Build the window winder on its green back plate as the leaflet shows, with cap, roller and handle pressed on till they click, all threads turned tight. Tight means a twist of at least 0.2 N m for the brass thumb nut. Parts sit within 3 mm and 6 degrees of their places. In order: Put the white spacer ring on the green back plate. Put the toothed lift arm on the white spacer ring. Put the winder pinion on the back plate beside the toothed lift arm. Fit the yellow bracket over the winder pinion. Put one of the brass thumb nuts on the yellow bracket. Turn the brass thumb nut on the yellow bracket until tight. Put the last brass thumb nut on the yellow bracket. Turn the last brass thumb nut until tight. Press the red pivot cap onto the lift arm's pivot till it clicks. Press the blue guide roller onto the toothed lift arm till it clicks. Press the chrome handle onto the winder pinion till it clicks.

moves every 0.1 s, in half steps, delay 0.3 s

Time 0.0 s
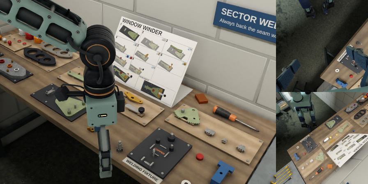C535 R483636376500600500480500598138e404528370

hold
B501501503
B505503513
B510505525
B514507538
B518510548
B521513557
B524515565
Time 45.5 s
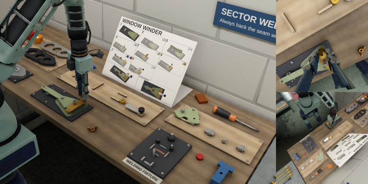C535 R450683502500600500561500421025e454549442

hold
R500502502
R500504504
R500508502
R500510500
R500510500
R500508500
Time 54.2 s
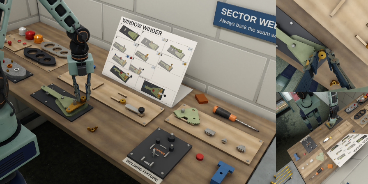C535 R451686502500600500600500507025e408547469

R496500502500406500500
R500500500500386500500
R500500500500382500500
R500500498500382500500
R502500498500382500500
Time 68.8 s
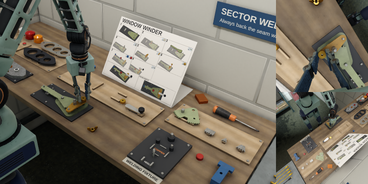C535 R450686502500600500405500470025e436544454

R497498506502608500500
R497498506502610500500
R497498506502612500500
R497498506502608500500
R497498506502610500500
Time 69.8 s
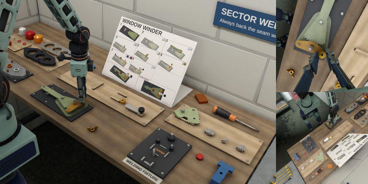C535 R451686502500600500523500597025e418544463

R496498504500564500500
R496498504502554500500
R496498504502552500500
R496498504500552500500
R494498503500552500500
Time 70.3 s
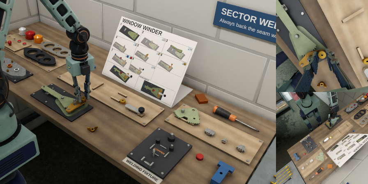C535 R451686502500600499587500550025e411546467

R494498503500552502500
R494498503500552502500
R494498503500552502500
R494498503500550502500
R492498503500550502500
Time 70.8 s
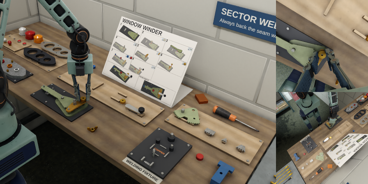C535 R451686502500600499600500501025e406547469

R492498503500548502500
R492498503500530502500
hold
hold
R498500500500500500500
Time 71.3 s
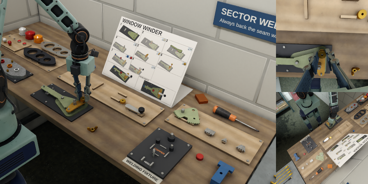C535 R451686502501600499590499456025e402549472

hold
hold
hold
R500500500500500500500
hold
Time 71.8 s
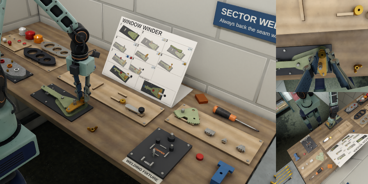C535 R451686502501600500589499454025e402549472

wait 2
R500500500500492500510
R496500502500454502507
R494498503500418500500
R496498504502404500500
R498500500502402500500
R500500498500402500500
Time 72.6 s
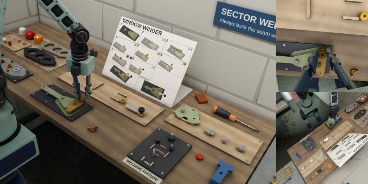C535 R451686502500600499599500485032e405548470

R500500500500402500500
R500500500500402500500
R500500500500400500500
R500498500500402500500
R502498500500402500500
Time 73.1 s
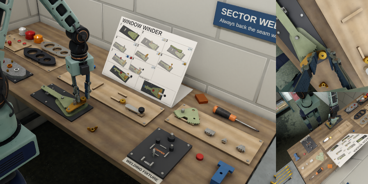C535 R450686502500600500571500571032e414545466

R502500498500402500500
R500500500502410500500
R500500500502444500500
R500500500500484500486
R500500500500520500500
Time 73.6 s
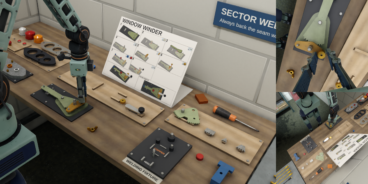C535 R450686503500600500482500598032e422544461

R500500500500546500500
R498500504500556500500
R497500506500556500500
R498500504500556500492
R498500504500556500500
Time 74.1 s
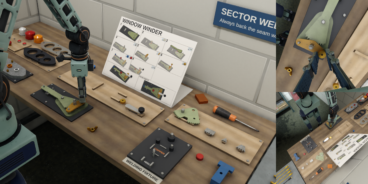C535 R451686502500600500506500600025e420544462

R496500504500558500500
R496500506500556500500
R496500506500558500500
R496500506502556502500
R496500504502556502500
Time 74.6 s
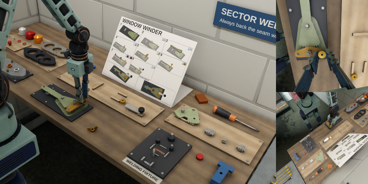C535 R451686502501600499555500584025e415545465

R496500504500558500500
R496500504500558500500
R500500500500488500500
hold
hold
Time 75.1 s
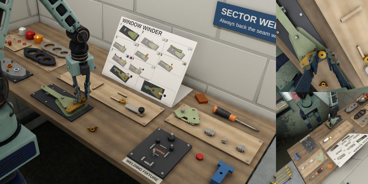C535 R451686502501600499588500547025e411546467

hold
hold
R500500500500500500510
R500500500500500500507
hold
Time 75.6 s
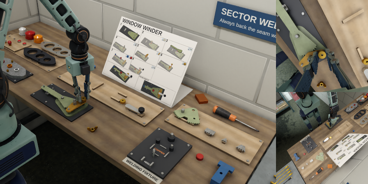C535 R451686502500600500581500559025e412545466

hold
R500494500
R500470500
R502450500500492500512
R516452501500462500500
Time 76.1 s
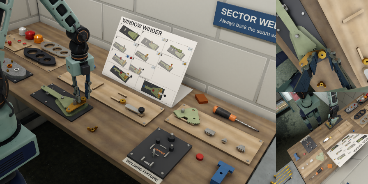C535 R451686502500600500581500559032e412545466

R532468503500430500500
R542486506500416500500
R542496506500414500500
R540500505500412500500
R538500505500412500500
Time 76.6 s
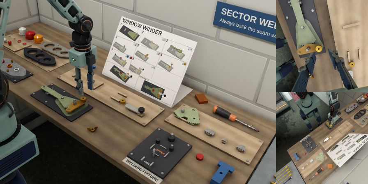C535 R456676503500600500547500588044e416541459

R540500505500412500500
R540500505500414498500
R540500505500412498500
R538498505500412500500
R540500503500412500500
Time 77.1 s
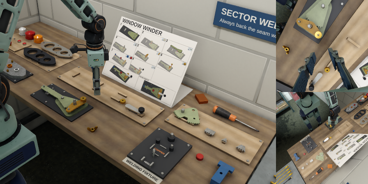C535 R468676504500600500458500591044e427543458

R540500503500414500500
R540500505500412500500
R540500505500412500500
R540500505500414500500
R540500505500412500500
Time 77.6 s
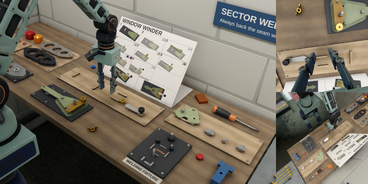C535 R478676506500600500407500537044e439546455

R540504505502412498500
R536512503502416498500
R532526505500428500500
R526542504500444500500
R514542503500470500500
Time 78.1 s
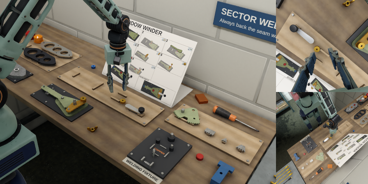C535 R489677507500600500409500458044e450551451

R504532500500490498500
R500516500500498498500
hold
hold
R500500500
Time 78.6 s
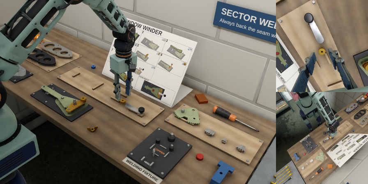C535 R492686508500600500424500435044e456557453

R500504500
R500520502
R500532502
R500532502
R500524500
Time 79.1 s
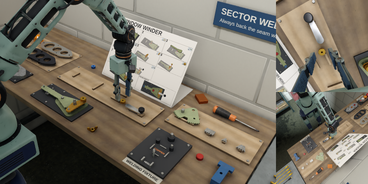C535 R492688508500600500424500435044e457558453

R500514500
R500506500500500500474
hold
hold
hold
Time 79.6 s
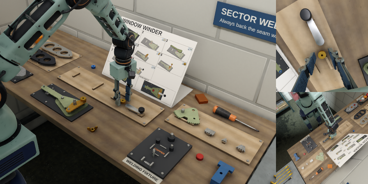C535 R492693508500600500424500435043e458561455

hold
R500500502
R500494502
R500474502502500500490
R494448499502494500500
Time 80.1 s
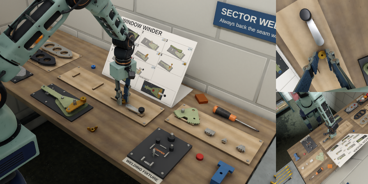C535 R492693508500600500424500435025e458561455

R473426488500478500500
R450418478498460500500
R424436469498440500500
R409462464498426502500
R403484462498420502500
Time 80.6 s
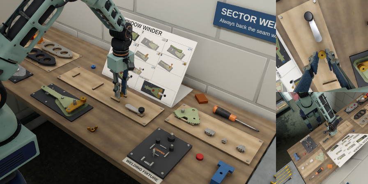C535 R486679506501600501436501423025e452551448

R401496459498418502500
R401502459498418502500
R405504462500420502500
R407508464500422502500
R413514466498428502500
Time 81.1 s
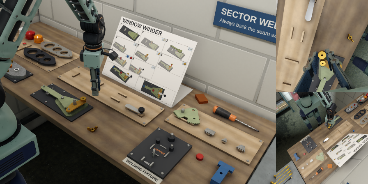C535 R460673495501600500506500400025e442539437

R428528472498440502500
R448538479500456502500
R475538492500480502500
R494530497500496500500
R500516500500500500500
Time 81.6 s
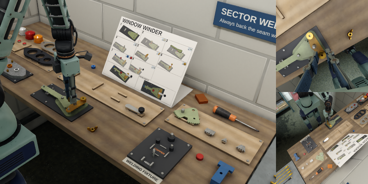C535 R438679487500600500563500422025e438537437

hold
hold
hold
R500504502
R500506502
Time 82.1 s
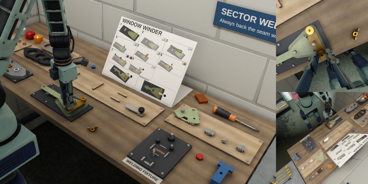C535 R438683487500600500564500423025e439539440

R502508502
R502510500
R500510500
R500508500
R500504500
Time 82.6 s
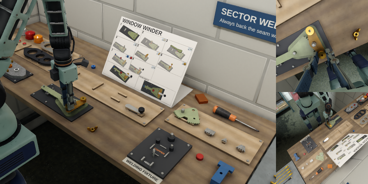C535 R438685487500600500564500423025e440540441

R500500500
hold
hold
hold
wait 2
R500500500500550500500
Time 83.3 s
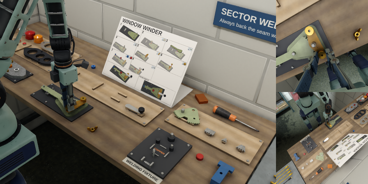C535 R438686487500600500564500423025e440540442

R500500500500600500500
R500500500500616500500
R498500500500616500500
R498500502500616500500
R498500502502616500500
R498500502502618500500
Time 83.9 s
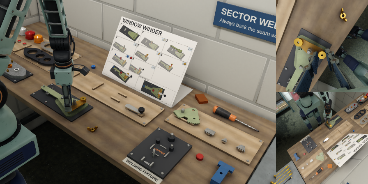C535 R438686487500600500487500401025e434538445

R498500504500620500500
R498500504500620500500
R498500504502618500500
R498500504502616500500
R497500506500616500500
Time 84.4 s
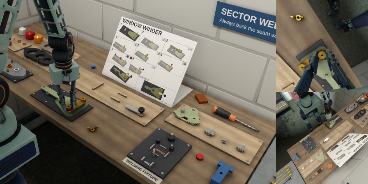C535 R438686486500600500405500468025e425537449

R497500506500616500500
R497500506502620500500
R497500506502618500500
R497500506500618500500e460504519
R497500506500618500500
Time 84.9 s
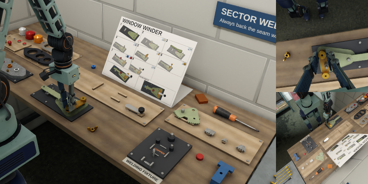C535 R438686486500600500439500579025e417537453

R498500504500618500500
R498500504500616500500
R496500504500616500500
R496500504500618500500
R496500504500618502500
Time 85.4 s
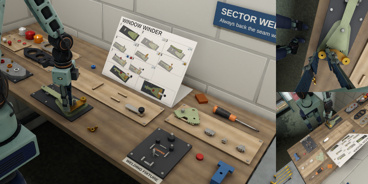C535 R438686486500600500534500594025e407539457

R496500504500618502500
R496500504500612502500
R494500503500568502500
R494500503500516502510
R494500503500454502506
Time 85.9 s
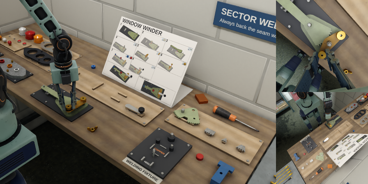C535 R438686486500600500599500512025e398541462

R494500501500404500500
R500500498500382500500
R502500498500380500500
R502500500502384500500
R500500500500382500500
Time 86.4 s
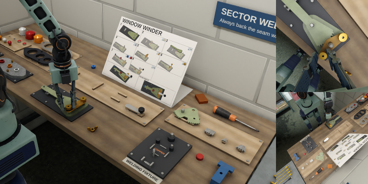C535 R438686487500600499582500558031e402540460

R500500500500380500500
R500500500500380500500
R500500498500384500500
R502498500500384500500
R502500500500382500500
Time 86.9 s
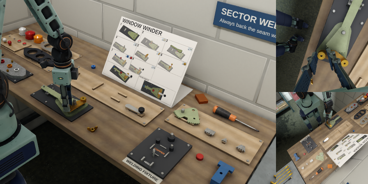C535 R438686487500600500483500599031e412538455

R500500500500382500500
R500500498500382500500
R500500498500384500500
R500500500500384500500
R500500500500380500500
